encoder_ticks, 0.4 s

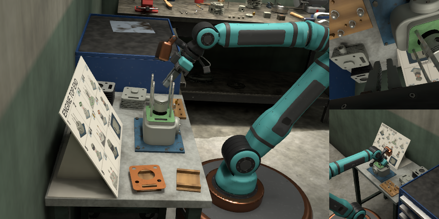R joints 2 -38 131 0 54 3, 403 -13 160, 54 -2 -84, 9 100 3, 12. Camera 665 1305 728, -17 -88 -45, -98 15 9
2074,1620,3543,2049,2657,2086,12

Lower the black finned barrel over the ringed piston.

2191,1748,3480,2047,2580,1993,84
